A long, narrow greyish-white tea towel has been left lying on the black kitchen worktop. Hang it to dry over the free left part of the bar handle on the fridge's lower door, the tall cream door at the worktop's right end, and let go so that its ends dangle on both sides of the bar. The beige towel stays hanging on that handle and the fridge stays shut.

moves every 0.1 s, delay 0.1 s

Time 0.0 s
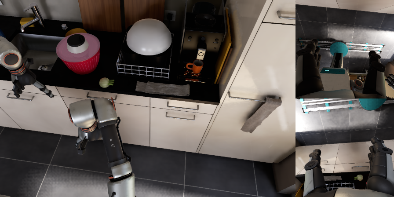C555 R448703342500600500401500514126t500425645i523574647m500574647r477574647e480683276 L372692398500600500599500486126t500576645i523426647m500426647r477426647e312673356

hold
B500498501
B500493503
B500487506
B500479509
B500472512
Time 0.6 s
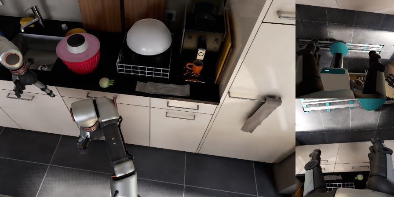C555 R451703344500600500401500512126t500425645i523574647m500574647r477574647e485683278 L375692398500600500599500488126t500576645i523426647m500426647r477426647e316673355

B499466515
B499461517
B499455519
B497449522
B496444524
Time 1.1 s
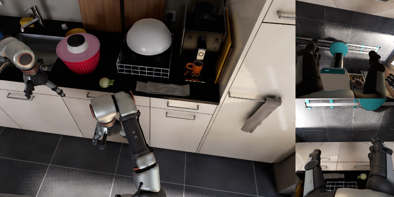C555 R468703348500600500400500506126t500425645i523574647m500574647r477574647e506683285 L388692397500600500600500495126t500576645i523426647m500426647r477426647e332673350

B495440526
B493437527
B492434529
B490432530
B488430530
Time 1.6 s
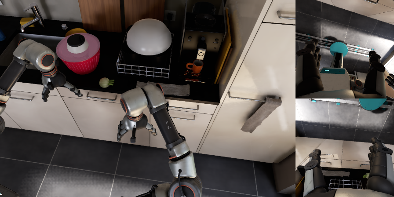C555 R493703355500600500400500495126t500425645i523574647m500574647r477574647e538683296 L408692395500600500600500505126t500576645i523426647m500426647r477426647e357673342

B487429531
B485430531
B483431531
B481432530
B480434530
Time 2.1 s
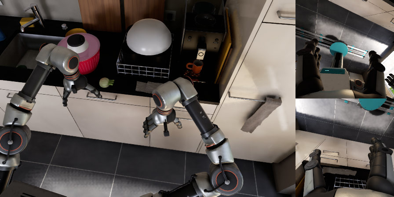C555 R520703360500600500401500483126t500425645i523574647m500574647r477574647e571683307 L431692390500600500599500517126t500576645i523426647m500426647r477426647e387673332

B480436529
B480440527
B480444525
B480449524
B480454522
